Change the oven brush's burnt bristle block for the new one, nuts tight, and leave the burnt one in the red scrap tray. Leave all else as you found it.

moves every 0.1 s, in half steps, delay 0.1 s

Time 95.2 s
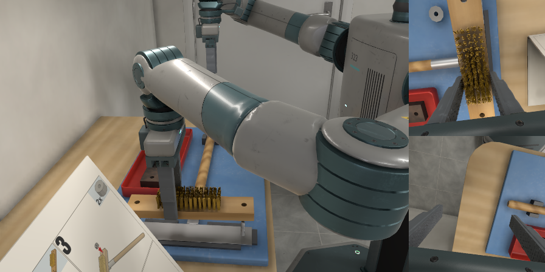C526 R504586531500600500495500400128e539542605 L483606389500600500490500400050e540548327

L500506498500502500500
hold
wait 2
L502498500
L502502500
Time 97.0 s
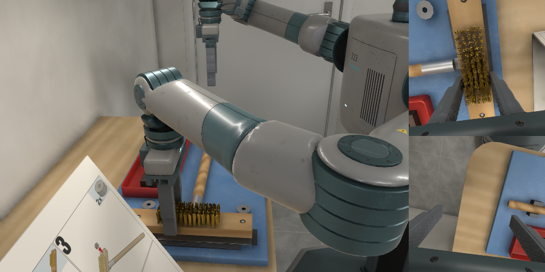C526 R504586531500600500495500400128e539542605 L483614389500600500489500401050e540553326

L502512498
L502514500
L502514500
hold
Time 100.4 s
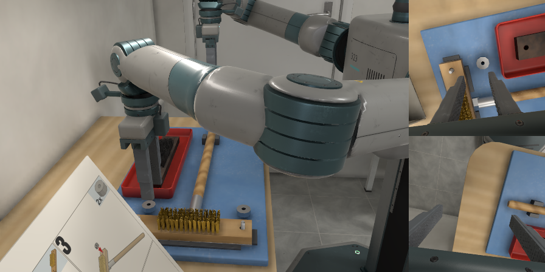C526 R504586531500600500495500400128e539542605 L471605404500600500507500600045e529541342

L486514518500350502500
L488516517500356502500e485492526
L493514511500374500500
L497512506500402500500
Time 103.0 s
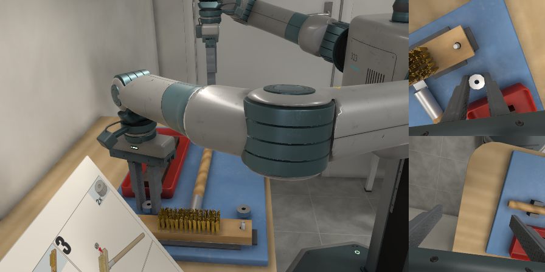C526 R504586531500600500495500400128e539542605 L467620409500600499408500540027e526545347

L501424490502468500500
L499418476500452500500
L498434451500440500500
L493452425500434500500
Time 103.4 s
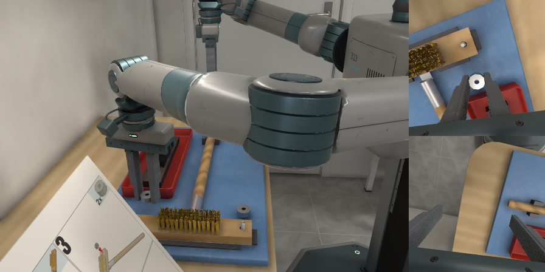C526 R504586531500600500495500400128e539542605 L467612407499600500404499528027e527540346

L493476410500430500500
L493494412500430500500
L496508433500434500500
L499516460500444500500
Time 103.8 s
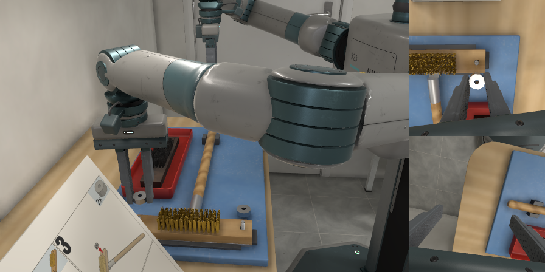C526 R504586531500600500495500400128e539542605 L466606396500600500400500492027e531538340

L500518480500460500500
L501512492498476500500
hold
hold
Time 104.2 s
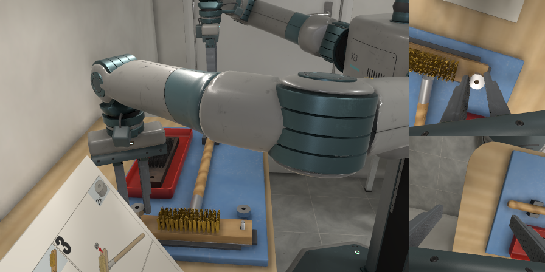C526 R504586531500600500495500400128e539542605 L465609391500600500405500468027e532539338

L502498500500498500500
hold
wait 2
L502502500
L502504500502500500500
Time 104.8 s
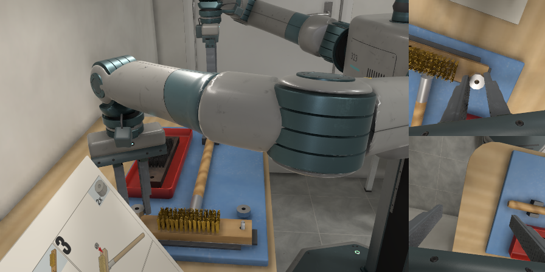C526 R504586531500600500495500400128e539542605 L465609391500600499406500465027e532539338

L502508500
L502512498
L502514498
L502514498
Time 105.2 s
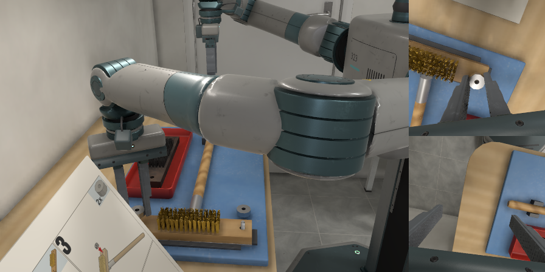C526 R504586531500600500495500400128e539542605 L465610391500600500406500465027e532540338

L502512498
hold
hold
hold
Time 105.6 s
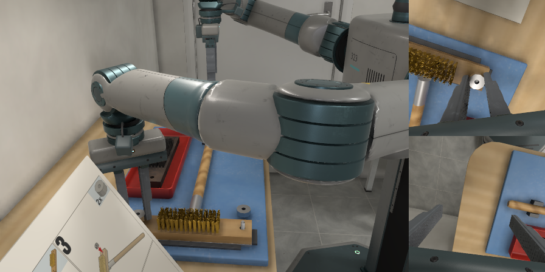C526 R504586531500600500495500400128e539542605 L465613391500600500406500465027e532541338

hold
L502498500500546502500e498498504
L504498500500592502500
L504498500500632502500
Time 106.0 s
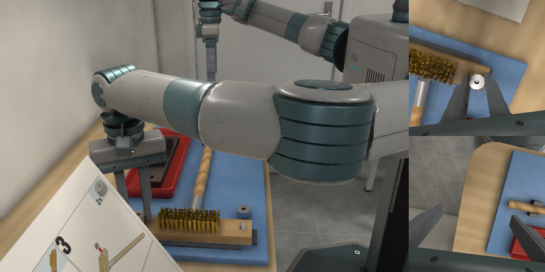C526 R504586531500600500495500400128e539542605 L465613391500600500405500469027e532541338

L504498500500650502500
L504498499500656502500
L504498499500658500500
L504498499502658500500
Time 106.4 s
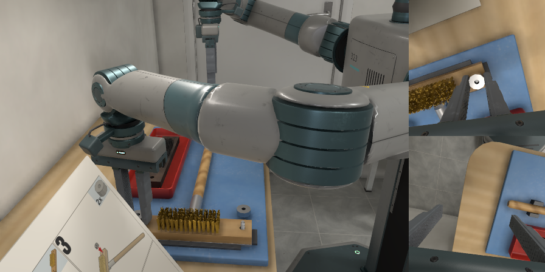C526 R504586531500600500495500400128e539542605 L465613391500600500408500539027e532542338

L504498499502658500500
L504498499502658500500e498512500
L504498499500658500500
L504498499500658500500
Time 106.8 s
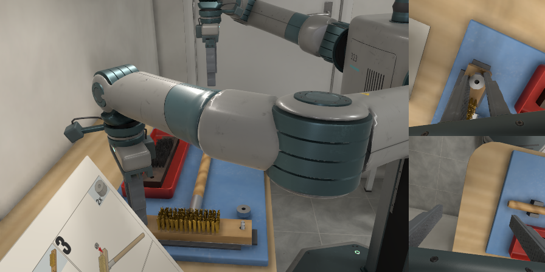C526 R504586531500600500495500400128e539542605 L465613391500600500467500594027e532544337

L504498499500660500500
L504498499500660500500
L502498498500660500500
L502498498500658500500e498508502
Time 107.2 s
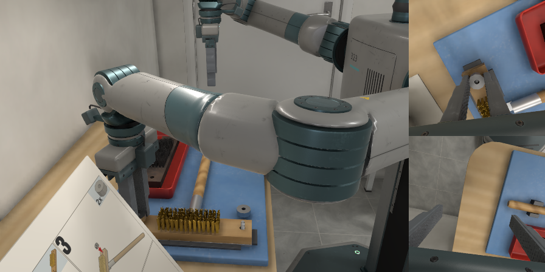C526 R504586531500600500495500400128e539542605 L465613391500600500548500588027e532546337

L502498498500658500500
L502498498500658500500
L502498498500658500500
L502498498500658500500
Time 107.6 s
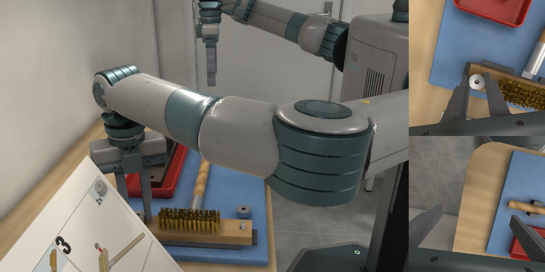C526 R504586531500600500495500400128e539542605 L465613391500600500597500523027e532547337

L502498498500658500500
L502498498498658500500
L502498498498658500500e498504504
L502498498498660500500
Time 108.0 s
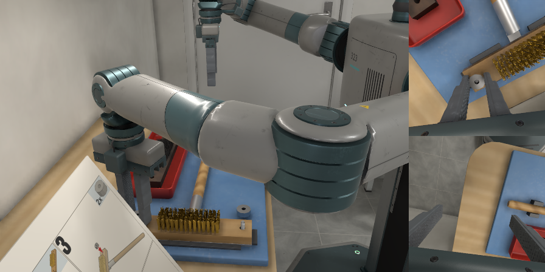C526 R504586531500600500495500400128e539542605 L465613391500600500583500444027e532549337

L502498500500660500500
L502498500500660500500
L502498500500650502500
L502498500500612502500
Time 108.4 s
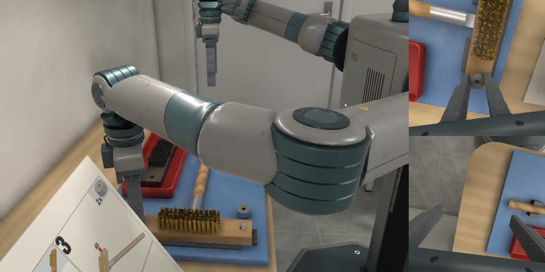C526 R504586531500600500495500400128e539542605 L465613391500600500513500401027e531549337

hold
hold
hold
L502498498500504502500
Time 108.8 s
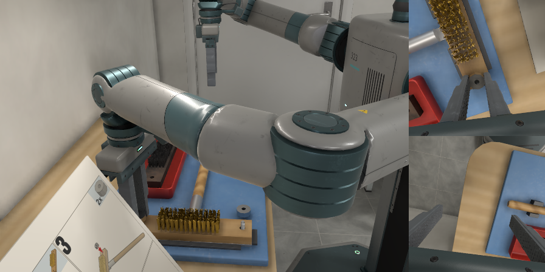C526 R504586531500600500495500400128e539542605 L465613391500600500466500406027e531550337

hold
hold
L502500498500500500511
hold
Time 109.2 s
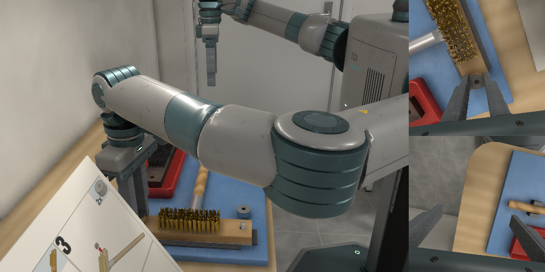C526 R504586531500600500495500400128e539542605 L465613391500600500465500406027e531550337

hold
L502498500
L502498500500494500500
L502498500500454500500
L502498498500408500500e500492502
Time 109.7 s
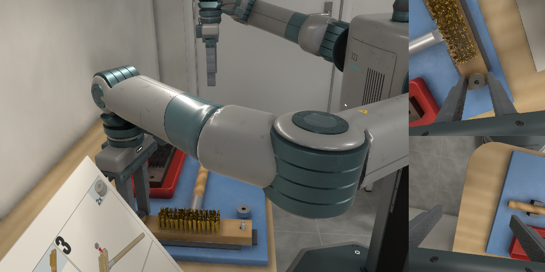C526 R504586531500600500495500400128e539542605 L465613391500600500465500406038e531550337

L502498498500372500500
L502498498500354500500
L502498498500346500500
L502498498500342500500
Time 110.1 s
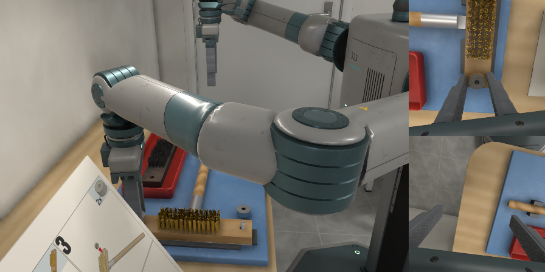C526 R504586531500600500495500400128e539542605 L465613391500600500519500402038e531549337

L502498498500342500500
L502498500500342500500
L502498500500342500500e497488506
L502498500500342500500
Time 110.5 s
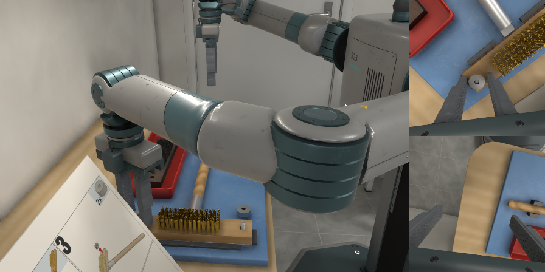C526 R504586531500600500495500400128e539542605 L465613391500600500585500447038e531549337

L502498498500342500500
L504496499500342500500
L502496498500340500500
L502498498500340500500
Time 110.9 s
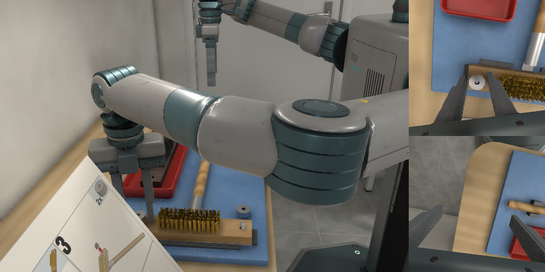C526 R504586531500600500495500400128e539542605 L465613391500600500596500528038e531547337

L502498498500340500500
L502498500500342500500
L502498498500342500500
L502498498500342500500e500490502
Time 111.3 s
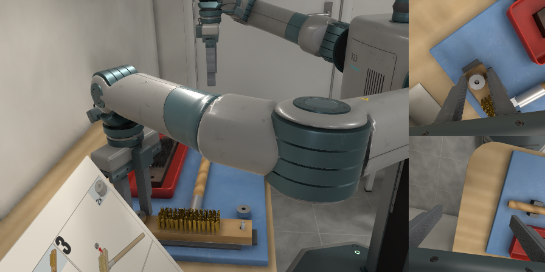C526 R504586531500600500495500400128e539542605 L465613391501600500543499590038e532546337

L502498498500342500500
L502498500500342500500
L504498500500342500500
L502498500498342500500
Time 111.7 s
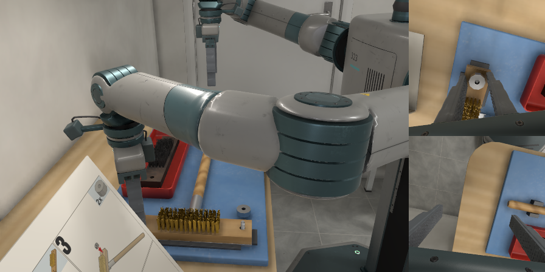C526 R504586531500600500495500400128e539542605 L465613391500600501463500593038e532544337

L502498498498342500500e499486506
L502498498500342500500
L502498498500342500500
L502498498500348500500
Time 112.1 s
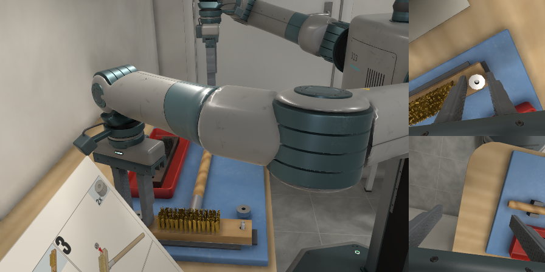C526 R504586531500600500495500400128e539542605 L465613391500600500406500535038e532542338

L502498498500388500500
L502498498500432500500
hold
L502498500500490500479
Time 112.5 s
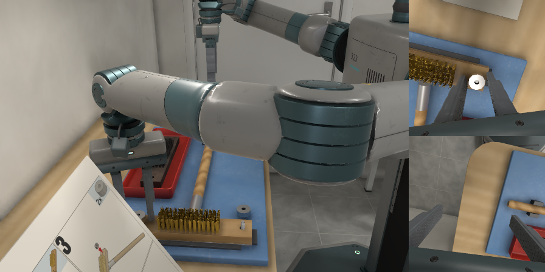C526 R504586531500600500495500400128e539542605 L465613391500600500405500470038e532541338

hold
hold
hold
L502498500500508500500
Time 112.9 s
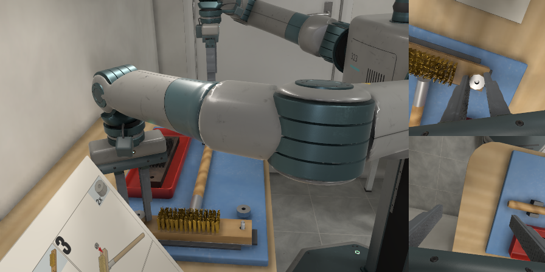C526 R504586531500600500495500400128e539542605 L465613391500600500406500466027e532541338

L502498498500546500500
L502498498500592500500
L502498498500628500500
L502498500500646500500e498508502
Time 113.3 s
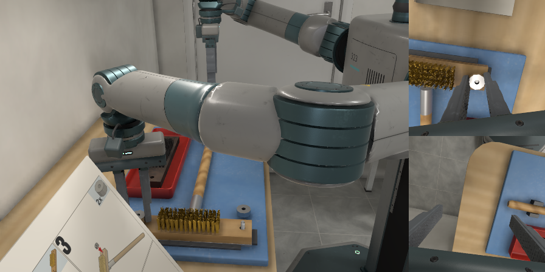C526 R504586531500600500495500400128e539542605 L465613391500600500400500491027e532541338

L504498500500654500500
L504498500500658500500
L504498500500658500500
L504498500500658500500
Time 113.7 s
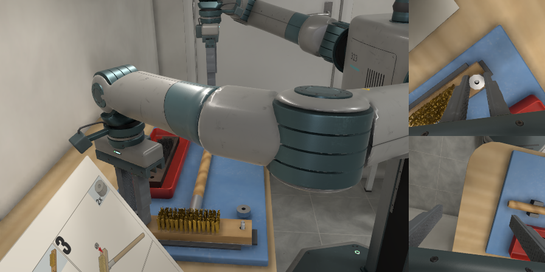C526 R504586531500600500495500400128e539542605 L465613391500600500425500566027e532543338

L504498500500658500500
L504498499500658500500
L504498499500660500500
L504498499500660500500e496508503
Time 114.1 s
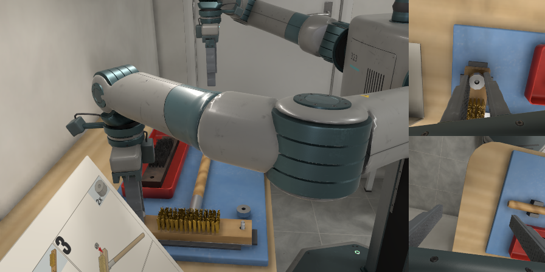C526 R504586531500600500495500400128e539542605 L465613391500600500498500600027e532545337

L504498499500660500500
L504498499500658500500
L504498499500658500500
L504498499500658500500
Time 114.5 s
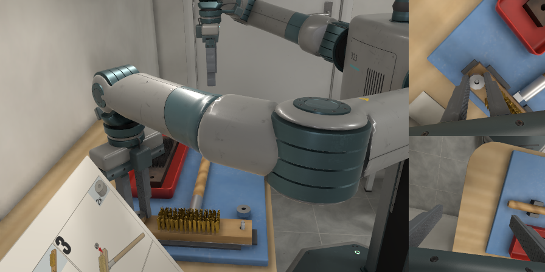C526 R504586531500600500495500400128e539542605 L465613391500600500573500568027e532546337

L504498499500658500500
L502498498500658500500
L502498498500658500500e495504505
L502498498500658500500
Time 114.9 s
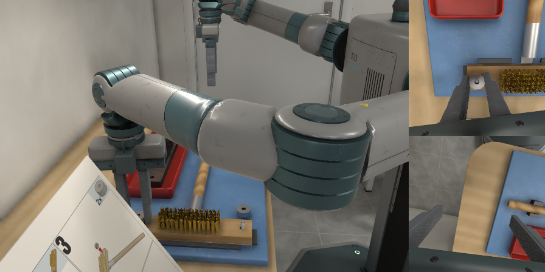C526 R504586531500600500495500400128e539542605 L465613391500600500600500492027e532548337

L502498498500658500500
L502498498500660500500
L502498498500660500500
L502498498500660500500
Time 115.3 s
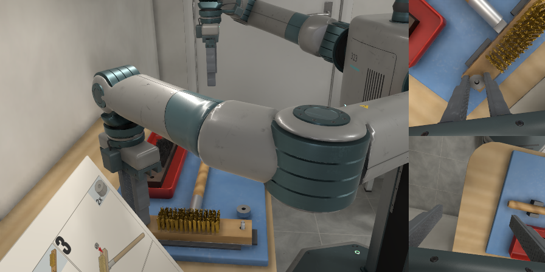C526 R504586531500600500495500400128e539542605 L465613391500600500561500421027e531548337

L502498498500658500500
L502498498500650500500
L502498498500612500500
hold
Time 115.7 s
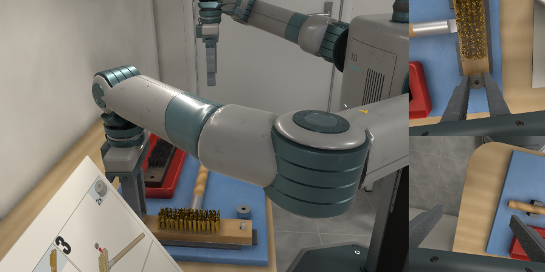C526 R504586531500600500495500400128e539542605 L465613391500600500484500401027e531550337

L502498498500530500500
hold
hold
hold
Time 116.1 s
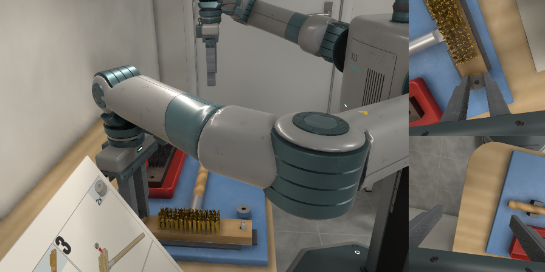C526 R504586531500600500495500400128e539542605 L465613391500600500465500406027e531550337

hold
L502498498500500500511
hold
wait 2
L502498500500492500500
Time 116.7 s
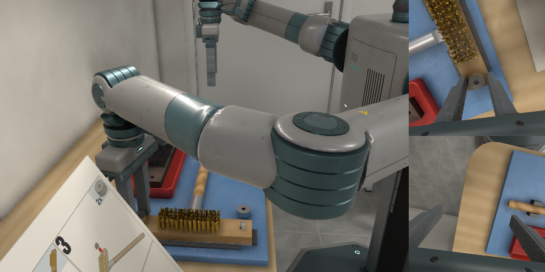C526 R504586531500600500495500400128e539542605 L465613391500600500465500406038e531550337

L502498500500454500500e500492502
L502498500500408500500
L502498500500372500500
L502500500500354500500
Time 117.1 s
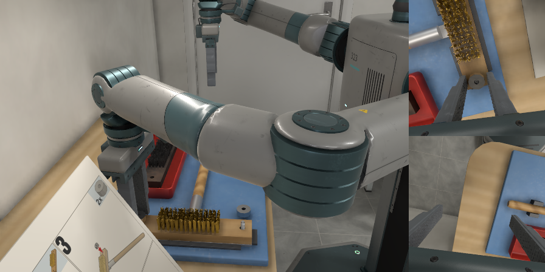C526 R504586531500600500495500400128e539542605 L465613391500600500482500402038e531550337

L502500498500346500500
L502498498500342500500
L502498498500342500500
L502498498500342500500e500492502
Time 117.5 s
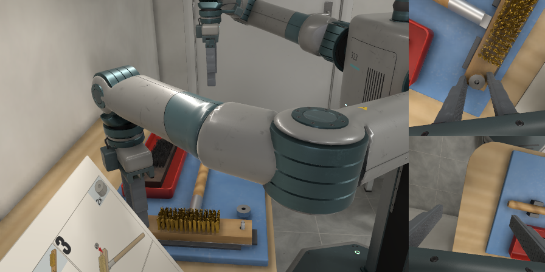C526 R504586531500600500495500400128e539542605 L465613391500600500557500418038e531549337

L502498500500342500500
L502498500500342500500
L504498499500342500500
L504498499500342500500
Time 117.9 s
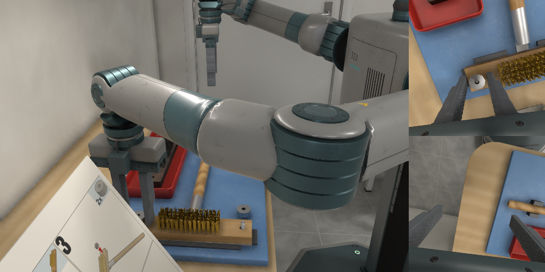C526 R504586531500600500495500400128e539542605 L465613391501600500599499487038e531548337

L502498498500342500500
L502498500500342500500e500488504
L502498500500340500500
L502498500500340500500
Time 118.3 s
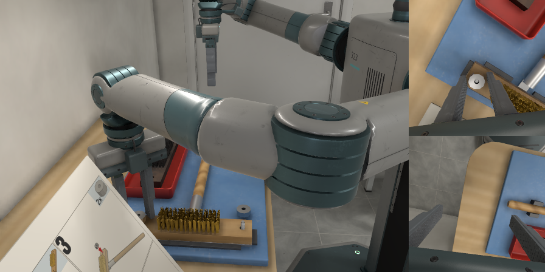C526 R504586531500600500495500400128e539542605 L465613391501600500577499564038e531547337

L502498498498342500500
L502498498500342500500
L502498498500342500500
L502498498500342502500
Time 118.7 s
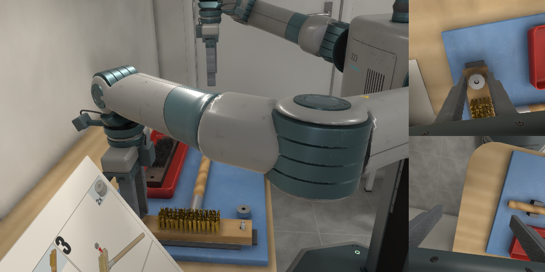C526 R504586531500600500495500400128e539542605 L465613391501600500504500600038e532545337

L502498498500342500500
L502498500500342500500e497488506
L502498500500340500500
L502498500500340500500
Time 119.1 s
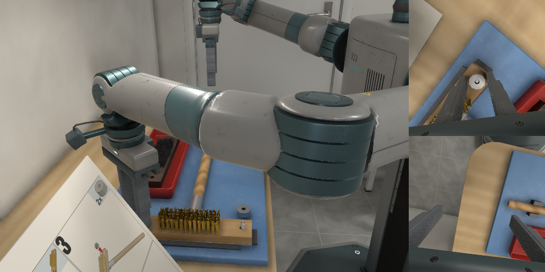C526 R504586531500600500495500400128e539542605 L465613391500600501428500570038e532544337

L502498498500342500500
L502498498500350500500
L502498498500388500500
hold
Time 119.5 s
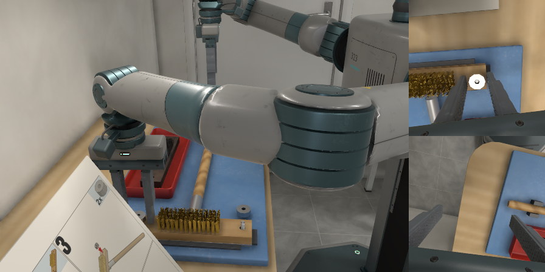C526 R504586531500600500495500400128e539542605 L465613391500600500400500494038e532542337

L502498498500470500500
L502498498500490500479
hold
hold
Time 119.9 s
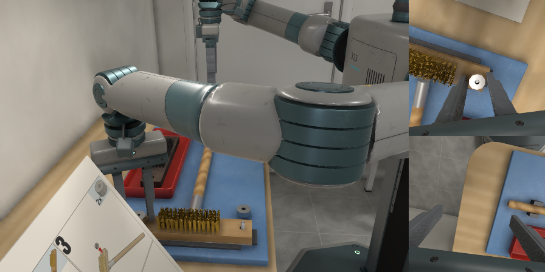C526 R504586531500600500495500400128e539542605 L465613391500600500406500466028e532541337

hold
L502498500500508500500
L502498500500546500500
L502498500500590500500e495502505
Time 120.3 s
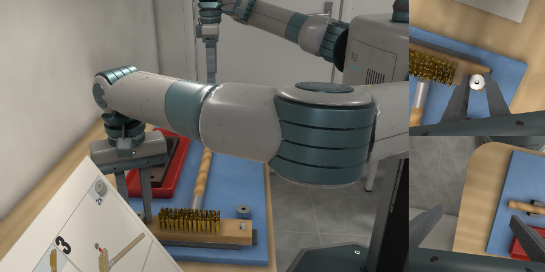C526 R504586531500600500495500400128e539542605 L465613391500600500405500467027e532541337

L502498500500628500500
L502498498500648500500
L502498498500654500500
L504498499500658500500
